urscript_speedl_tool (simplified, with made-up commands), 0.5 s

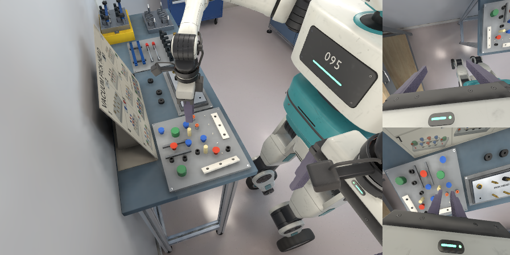R -27 575 513, 0 100 1, 12 -1 99, 26. L 204 404 114, 0 100 0, -30 0 95, 128. Base. Camera 653, -3 78 62, 100 4 0

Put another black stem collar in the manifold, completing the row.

right: speedl(in_tool([-0.060, -0.177, 0.031, 0.02, 0.00, -0.11]), a=5)
right: rq_move(203)
left: speedl(in_tool([0.000, 0.000, 0.000, 0.00, 0.00, 0.00]), a=5)
left: rq_move(0)
set_base([0.000, 0.000, 0.000])
